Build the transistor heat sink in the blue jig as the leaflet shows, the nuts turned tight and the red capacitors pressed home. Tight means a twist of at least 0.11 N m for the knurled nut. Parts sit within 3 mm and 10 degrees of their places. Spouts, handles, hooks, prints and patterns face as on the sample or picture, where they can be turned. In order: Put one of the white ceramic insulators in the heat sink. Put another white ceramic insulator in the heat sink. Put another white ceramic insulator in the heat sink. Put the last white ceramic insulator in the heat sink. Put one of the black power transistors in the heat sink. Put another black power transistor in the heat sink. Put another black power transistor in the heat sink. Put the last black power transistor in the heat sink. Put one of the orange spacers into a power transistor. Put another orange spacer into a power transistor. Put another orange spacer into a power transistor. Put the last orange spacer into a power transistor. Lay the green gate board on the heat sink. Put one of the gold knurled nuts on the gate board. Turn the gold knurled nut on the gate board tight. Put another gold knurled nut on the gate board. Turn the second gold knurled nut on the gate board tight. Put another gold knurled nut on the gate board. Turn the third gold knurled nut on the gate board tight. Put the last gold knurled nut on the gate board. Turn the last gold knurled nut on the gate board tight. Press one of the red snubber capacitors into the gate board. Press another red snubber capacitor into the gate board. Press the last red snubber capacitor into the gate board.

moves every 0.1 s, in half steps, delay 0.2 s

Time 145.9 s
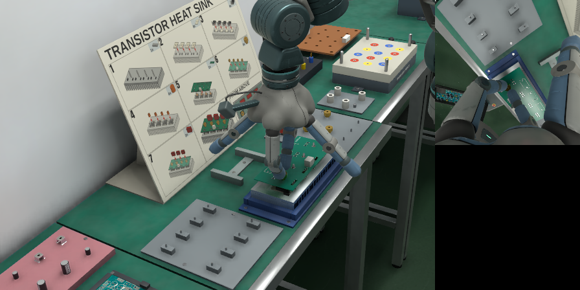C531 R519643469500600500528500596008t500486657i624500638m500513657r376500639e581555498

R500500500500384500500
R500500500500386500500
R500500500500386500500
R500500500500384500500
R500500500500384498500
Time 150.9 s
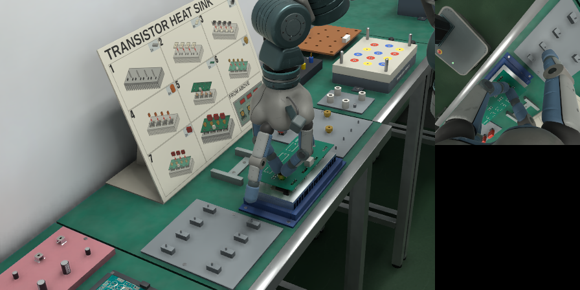C531 R519643470500600500425500566000t500492657i598500656m500507658r403500656e582556499

R502502500500616500500e503506504
R502502500500614500500
R500502500500614500500
R500502500500616500500
R500502500500616500500i500500501
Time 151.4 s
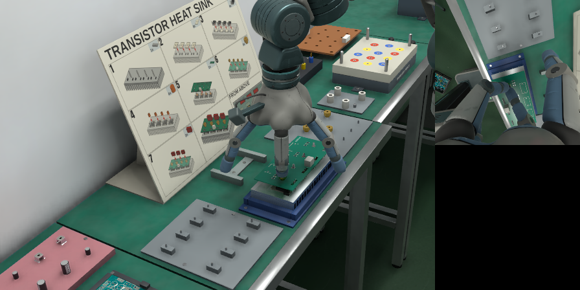C531 R519643470500600500520500598000t500492657i598500655m500507658r403500656e581556499

R500502500500590500500t500507496i502500499m500489493r497500499
R500502498500546500500t500502498i511500494m500496496r487500493
Rt500497500i519500488m500504499r480500487
Rt500495500i520500487m500506500r482500488
Ri516500488r486500490
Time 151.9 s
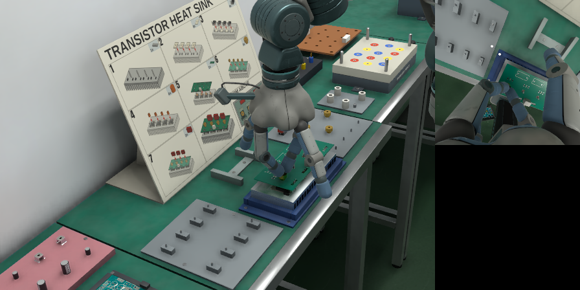C531 R519643470501600500580500560000t500492657i604500652m500508657r395500653e581555499

Ri510500492r490500492
hold
Rr497500497
hold
hold
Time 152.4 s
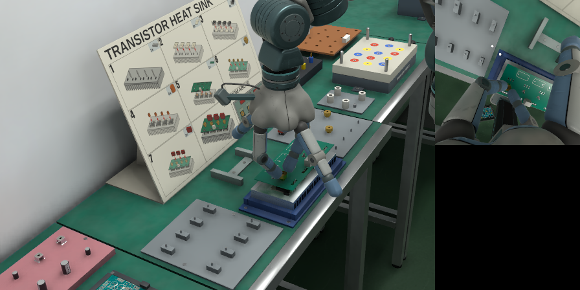C531 R519643469500600500580500560007t500487657i623500639m500513657r377500639e581555498

R500500500500454500500
R500500500500408500500
R500500500500386500500
R500500502500384500500
R500500502500384500500
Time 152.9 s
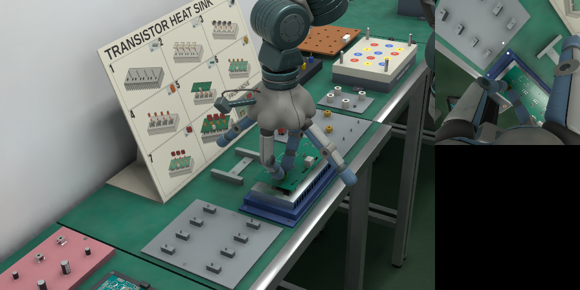C531 R519643469500600500548500587008t500487657i624500638m500513657r376500638e581555498

R500498500500384500500
R500498500500384500500
R500500500500384500500
R500500500500386500500
R500500500500386498500
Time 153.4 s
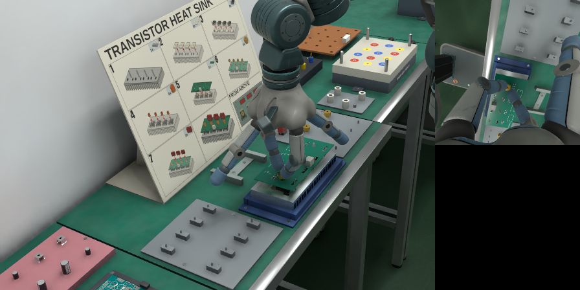C531 R519643470500600500448500585008t500487657i624500638m500513657r376500638e581555498

R500500500500384498500e501508504
R500500500500384500500
R500500500500384500500
R500500498500384500500
R500500500500384500500
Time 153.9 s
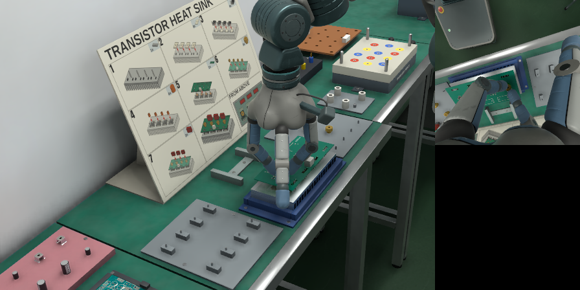C531 R519643470500600500400500498008t500487657i624500638m500513657r376500638e581556499

R500500502500386500500
R500500500500386500500
R500500498500384500500
R500498500500384500500
R500500500500384500500
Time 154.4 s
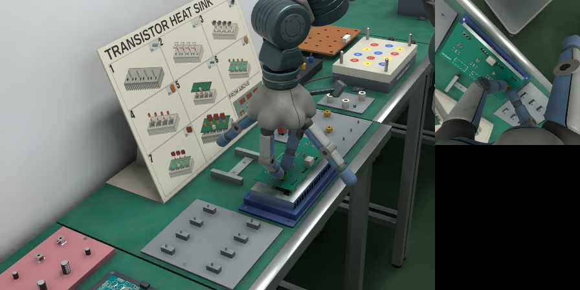C531 R519643470500600500452500412008t500487657i624500638m500513657r376500638e582556499

R500500500500386500500e500510502
R500500500500386500500
R502500502500384500500
R500500500500384500500
R500500500500384500500
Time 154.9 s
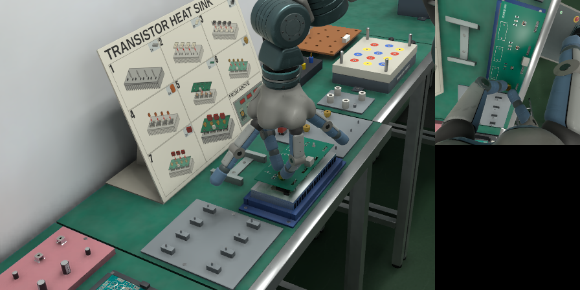C531 R519643470500600500552500414008t500487657i624500638m500513657r376500638e582557499

R500500500500384500500t500504500m500495500
R500500500500384500500
R500500500500392500500t500504500m500495500
R500500502500432500500t500505500m500495500
R500502500500474500500t500502499i499500501m500496498r501500501
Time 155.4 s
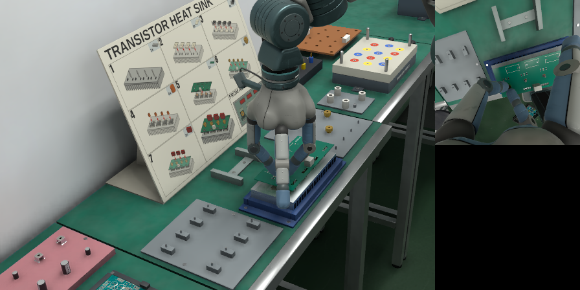C531 R519643469501600500600499492002t500490657i624500638m500510658r376500638e581557499

R500502500t500505497i496500504m500491495r504500504
Rt500509495i493500506m500486492r507500506
hold
R500502500500526502500i493500505r507500505
R500502500500570502500i493500505r507500505
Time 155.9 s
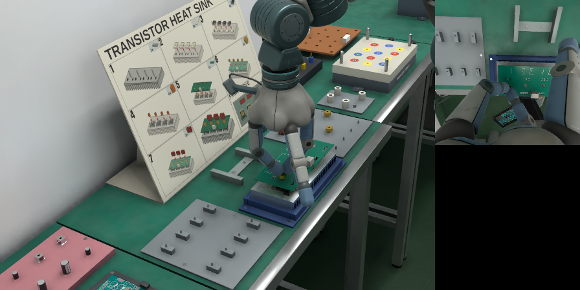C531 R519643470501600500597499523000t500492657i620500642m500507657r381500642e581557499

R500502500500604500500i493500505r507500505
R500502500500616500500i493500505r507500505
R500502500500616500500i493500505r507500505
R500502500500616500500i493500504r507500504e498506500
R498502500500616500500i493500504r507500504
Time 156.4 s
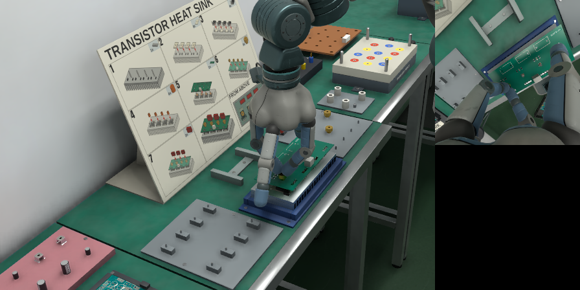C531 R520643470500600500587500451000t500492657i610500649m500507657r391500649e582557499

R500502500500614500500i494500503
R498502500500614500500i494500503r506500503
R498502500500616500500
R498502500500616500500i496500502
R498502500500616500500r502500501
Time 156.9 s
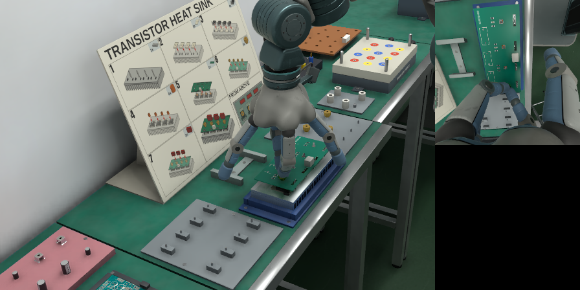C531 R520643469500600500502500400000t500493657i600500655m500507657r400500655e582557499

R500502500500616500500
R500502500500616500500
R500502502500616500500e500506502
R500502502500616500500
R500502502500616500500
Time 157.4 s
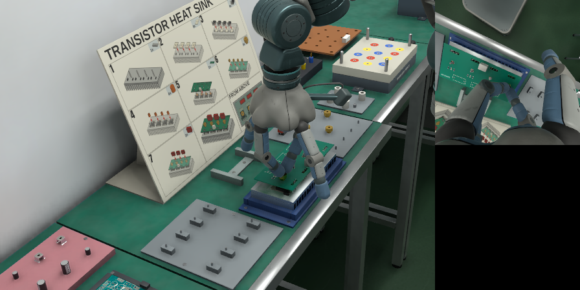C531 R519643469500600500414500449000t500492657i597500656m500507657r402500656e582556499

R500502500500616500500
R500502500500616500500
R500502500500614500500
R500502502500614500500
R500502502500616500500
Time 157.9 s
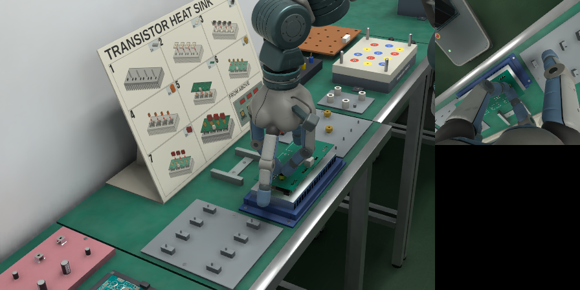C531 R519643469500600500413500549000t500493657i597500656m500507657r402500656e582556499

R500502500500616500500
R500502500500616500500
R500502500500616500500
R500502500500616500500e500502502
R500502500500614500500
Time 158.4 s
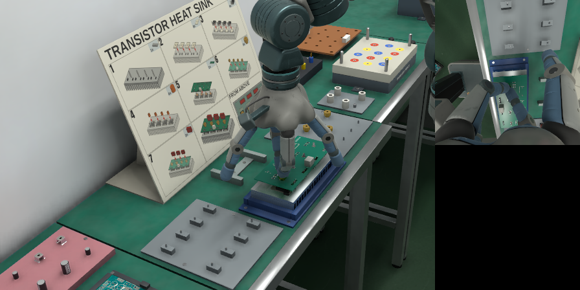C531 R519643470500600500488500599000t500493657i597500656m500507657r402500656e581555498

R500502500500614502500
R500502500500590502500t500507496i502500499m500488493r498500499
R500500500500548500500t500502498i513500493m500495496r488500493
Rt500496500i521500487m500503499r479500487
Rt500494500i519500487m500506500r481500487
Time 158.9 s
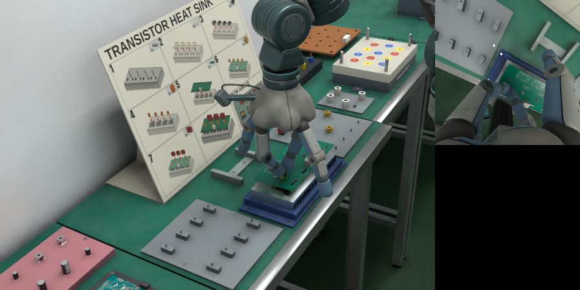C531 R519643470500600500578500562000t500492657i598500656m500507657r401500655e581555498

Rt500495501i516500488r486500490
Rm500504501r491500492
hold
hold
R500500500500452500500
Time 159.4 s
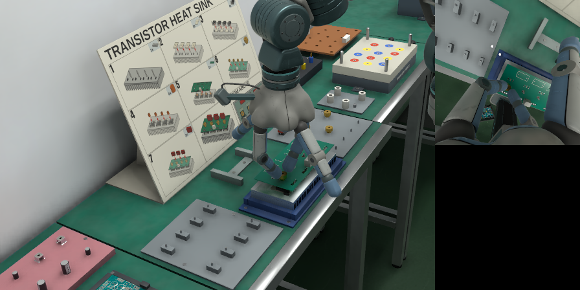C531 R519643470500600500580500560007t500487658i623500639m500513657r377500640e581555498

R500500500500406500500
R500500500500386500500
R500500500500386500500
R500500500500384500500
R500500500500384500500
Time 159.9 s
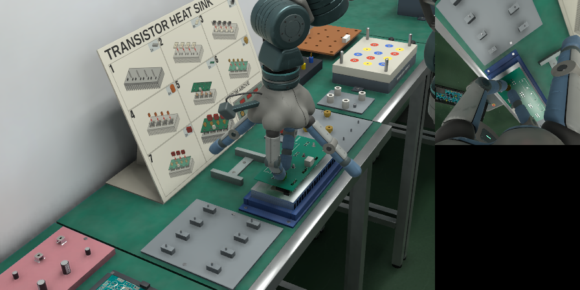C531 R519643470500600500528500596008t500486658i624500638m500513657r376500638e581555498

R500500500500384500500e500506502
R500500500500386500500
R502500500500386498500
R500500500500384498500
R500500500500384500500
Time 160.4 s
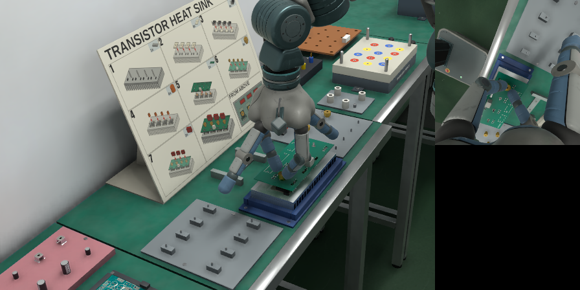C531 R519643470500600500439500579008t500486658i624500638m500513657r376500638e581556499

R500500500500384500500
R500500500500384500500
R500500500500386500500
R500500500500386500500e500508502
R500500500500384500500
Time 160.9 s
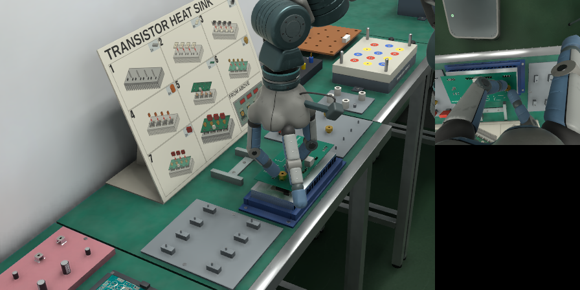C531 R519643469500600500403500476008t500486658i624500638m500513657r376500638e581556499

R500500500500384500500
R500500500500386500500
R500500500500386500500
R500500502500384500500
R500500500500384500500
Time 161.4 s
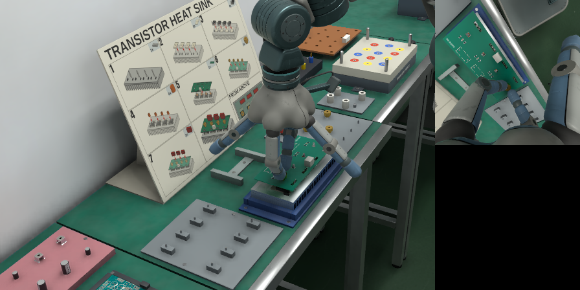C531 R519643469500600500471500404008t500486658i624500638m500513657r376500638e582557499

R500500500500384500500
R500500500500384500500
R500498500500386500500
R502498500500386500500
R502500500500384500500t500505500m500495500
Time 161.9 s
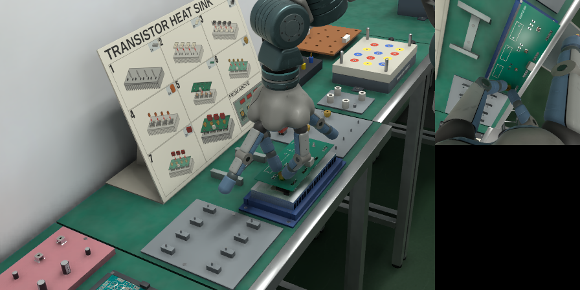C531 R519643470500600500569499428008t500486658i624500638m500513657r376500638e581557499

R502502500500384500500e502510502
R500502500500392502500t500506500m500495500
R500500500500432502500t500502499m500499499
R500502500500474500500t500517489i498500502m500475483r502500502
Rt500531475i495500504m500456459r505500504
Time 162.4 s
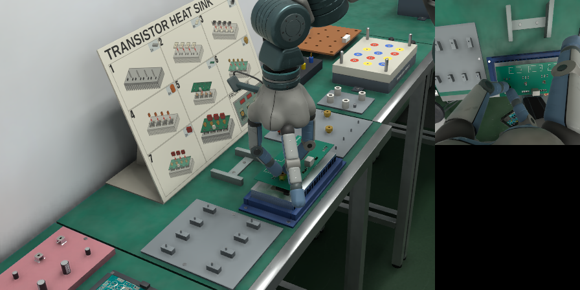C531 R519643470500600500598500518000t500491658i624500638m500509658r376500638e582558499

Rt500540463i493500506m500448438r507500506
Ri493500506r507500506
R500500500500526500500i493500505r507500505
R500500500500570500500i493500505r507500505
R500500500500604500500i493500505r507500505
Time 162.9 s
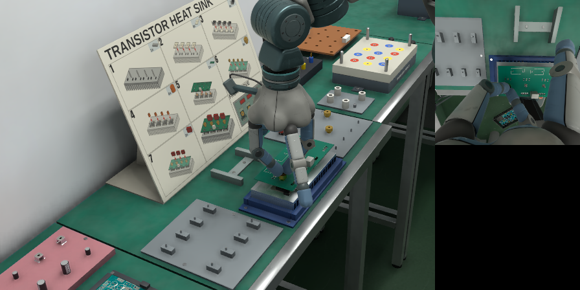C531 R519643469500600500598500521000t500493657i617500644m500508657r383500644e582558499

R500502500500616500500i493500505r507500505
R500502500500616500500i493500505r507500505
R500500500502616500500
R500500500502616500500
R500502500500618500500i500500499r499500499
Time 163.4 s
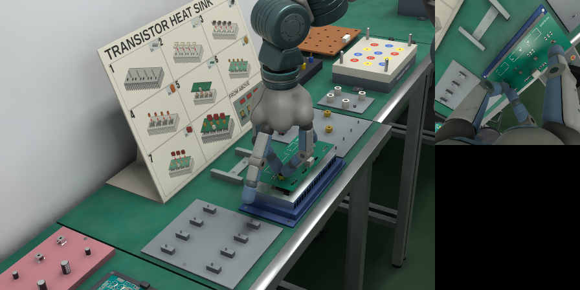C531 R519643470500600500581500442000t500493657i607500651m500508657r393500651e582557499

R500502500500618500500
R500500500500616500500i500500499
R500500500502616500500i495500503r502500501e500506500
R500502500500618500500i492500504r504500502
R500502500500618500500
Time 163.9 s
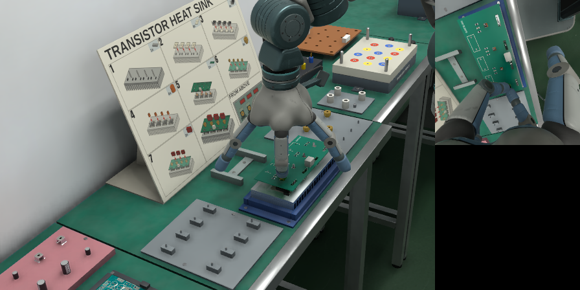C531 R519643470500600500479500402000t500493657i605500652m500508657r394500652e581556499

R500502500500616500500r504500502
R500500500500616500500r504500502
R500500500500618500500
R500500500500618500500
R500502500500618500500r503500501
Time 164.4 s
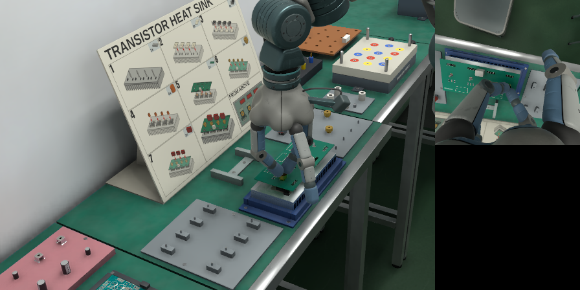C531 R520643470500600500405500470000t500493657i598500656m500508657r399500654e582556499

R500500500500616500500
R500500500500616500500
R500500500500618500500
R500502500500618500500e500506502
R500502500500616500500
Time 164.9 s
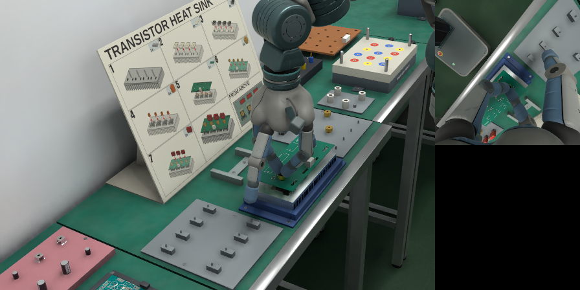C531 R520643469500600500427500568000t500493657i597500656m500508657r403500656e582555499

R500500502500614500500
R500500500500606500500
R498500500500592500500
R500500502500580500500
R500500502500576500500
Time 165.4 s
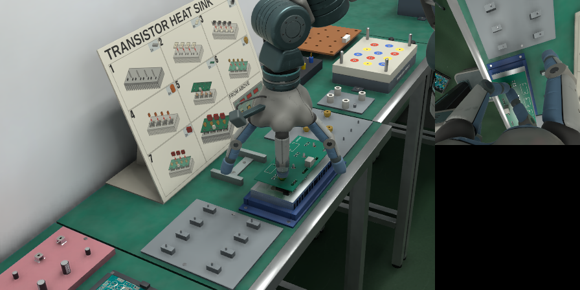C531 R520643469500600500517500599000t500493657i597500656m500508657r403500656e581556498

R500500500500492500500
hold
hold
hold
hold
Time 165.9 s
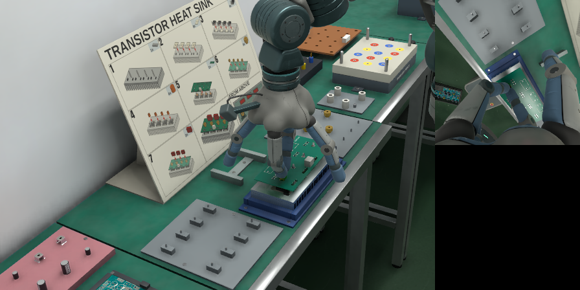C531 R520643469501600500534500594000t500493657i597500656m500508657r403500656e581555498

R500500500500496500500t500539464m500448439
Rt500531474i506500497m500455455r494500497
Rt500512491i515500492m500479484r482500490
R500498500t500494500i520500488m500504499r483500490
Rt500491501i518500488m500509501r483500488
Ri512500491r489500491
R500500500i508500493m500506502r491500492
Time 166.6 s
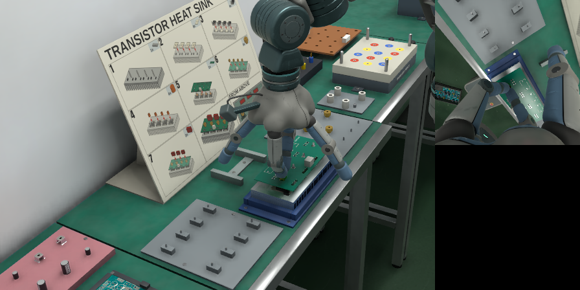C531 R520644469501600500534499594000t500492656i610500649m500508656r389500649e581555498

hold
hold
hold
R500490502500498500500
R503480506500492500500t500495500m500506500
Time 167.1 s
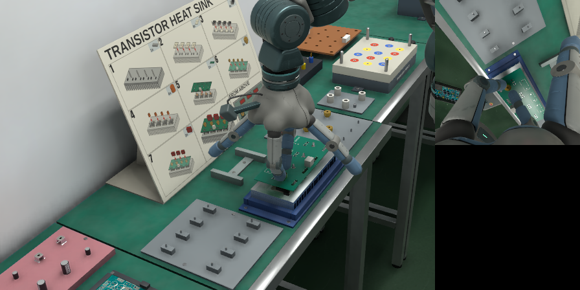C531 R519643469501600500533500594013t500484657i624500639m500516658r376500638e581555498

R507476521500466500500
R512478539500440500500
R514484551500428500500
R514488553500426500500
R516494552500424500500
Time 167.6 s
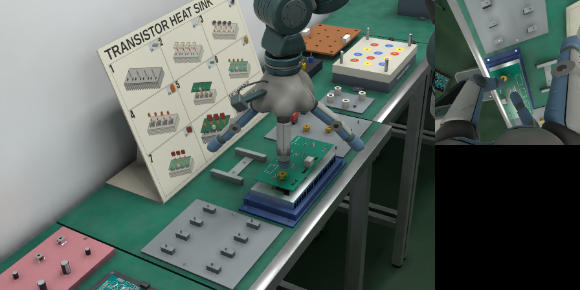C531 R521639473500600500510500599023t500479657i624500638m500521658r376500638e584554501

R516496552500424500500
R516496552500424500500
R516498552500424500500
R516500552502424500500
R514502553502424500500
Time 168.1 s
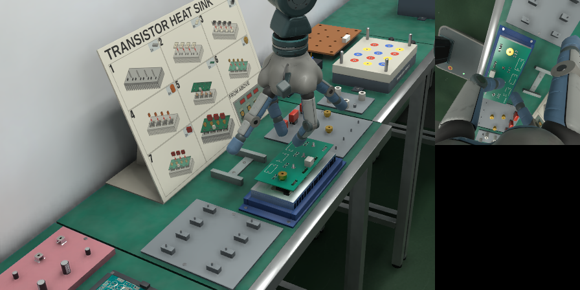C531 R525637489499600500439500580024t500479657i624500638m500522658r376500638e591552508

R516504552500424498500
R516504552500424498500
R516504552500424500500
R515506550502424500500
R514508553502424500500
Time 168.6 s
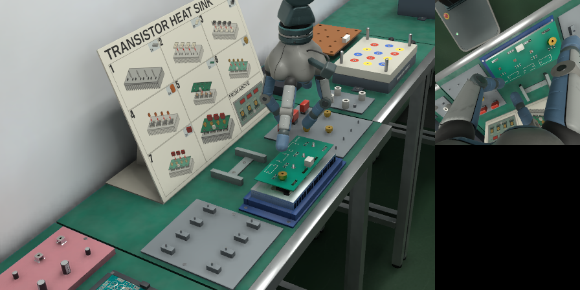C531 R529638502500600500403500523024t500479657i624500638m500522658r376500638e597551513

R514510553500424500500
R516510552500426500500
R515512550500426500500
R515514548500424500500
R513518549502424500500
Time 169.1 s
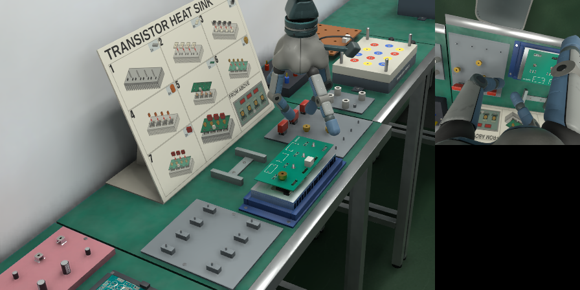C531 R533640516500600500410499456024t500479657i624500638m500522658r376500638e601551518

R515522548502424500500e507510517
R513526547500424500500
R512530541500424500500
R509536533500428500500
R505536519502444500500
